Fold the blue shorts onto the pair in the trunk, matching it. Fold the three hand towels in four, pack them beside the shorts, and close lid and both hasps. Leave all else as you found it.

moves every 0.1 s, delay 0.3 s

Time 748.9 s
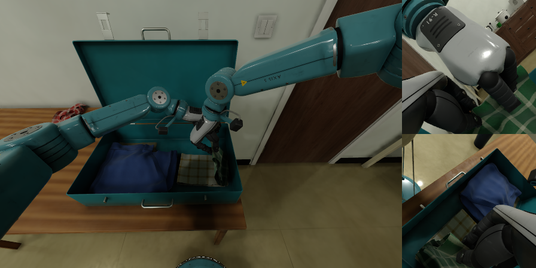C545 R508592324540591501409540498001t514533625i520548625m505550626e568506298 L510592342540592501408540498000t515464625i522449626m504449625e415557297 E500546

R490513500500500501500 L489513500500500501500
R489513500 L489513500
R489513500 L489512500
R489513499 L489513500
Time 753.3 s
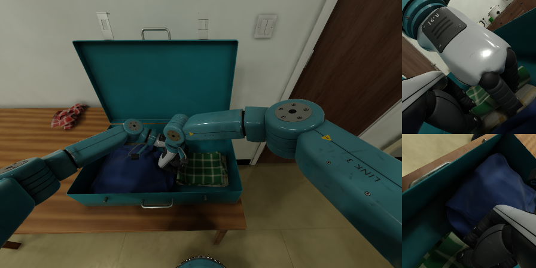C545 R477624323538593501407538499002t514535625i521551626m504553625e545546302 L479624341537593501407537498002t515463624i521447626m504446625e403572285 E500546

Ri500502499 Li500499500
Li500501500
hold
Li500501500
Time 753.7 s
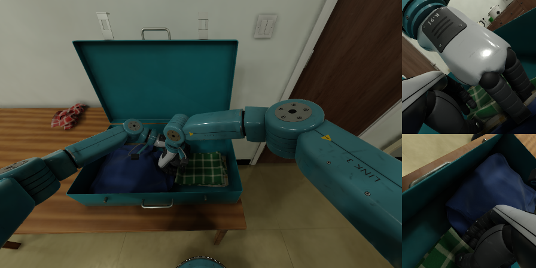C545 R477624323538593501407538499020t515530624i521564626m504565625e545546302 L479624341537593501407537498021t515471624i521435625m504435625e403572285 E500546

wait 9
R499495500499500501500 L499495500500499502500
R498489500499500503500e507501501 L498490500500499503500
R497483501500500504500e512503501 L497483501500500504500
R497480501500500505500e512504502 L497480500500500505500
R496478501500500506500e512502502 L496478501500500506500
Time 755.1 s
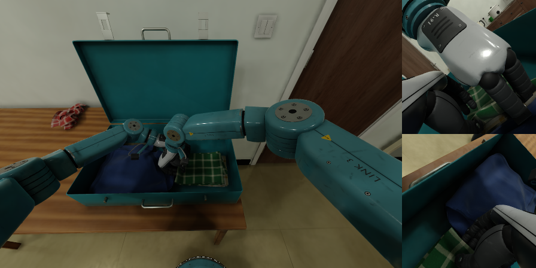C545 R477623323537593501407537498020t515529624i521564625m504565625e545546302 L479623341537593501407537498021t515471624i521436625m504435625e403571285 E500546

R496479501500499506500e510499501 L496479501500500506500
R497483501500500504500 L497483500500500504500
R497489500499500503500 L498489500500500502500
R498495500 L499496500
